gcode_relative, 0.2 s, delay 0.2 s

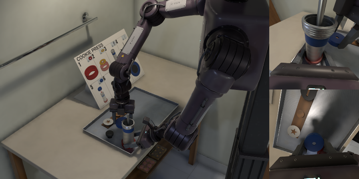R 450 -125 57, 1 0 -100, -100 -6 -1, 64. L 402 -38 26, 85 -11 -51, -12 -99 1, 62. Base. Camera 183 1030 1082, 15 -80 -58, -98 -18 0

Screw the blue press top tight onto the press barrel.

T1 G91 G1 X-6.8 Y12.9 Z44.7 A-0.3 B-0.4 C13.1 S54.3
T2 G91 G1 X0.0 Y0.0 Z0.0 A0.0 B0.0 C0.0 S52.2
